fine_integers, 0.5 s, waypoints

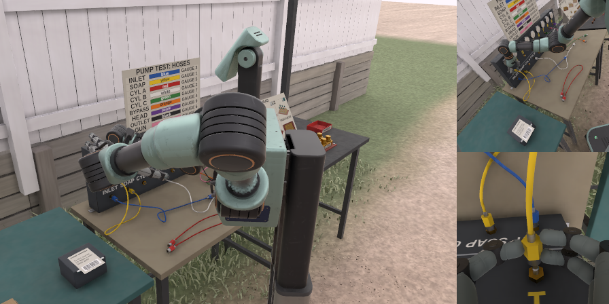R 584 -481 157, 15 -14 -98, 67 74 0, 14, tips 0 -17 129, 12 15 130, -12 14 130. L 353 99 553, 4 -94 -34, -91 11 -40, 126, tips 0 102 126, 12 -103 129, -12 -103 129. Base. Camera 101 979 981, 0 -91 -42, -100 -1 3
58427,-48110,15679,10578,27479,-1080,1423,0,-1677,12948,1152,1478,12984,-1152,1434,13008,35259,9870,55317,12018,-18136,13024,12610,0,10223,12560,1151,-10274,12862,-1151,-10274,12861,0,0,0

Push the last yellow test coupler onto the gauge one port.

59831,-49260,15689,10573,27472,-1096,0,0,-740,12492,1151,585,12489,-1152,641,12613,35233,9920,55319,12020,-18129,13018,12610,0,10194,12531,1152,-10262,12835,-1152,-10262,12835,18,-5,0
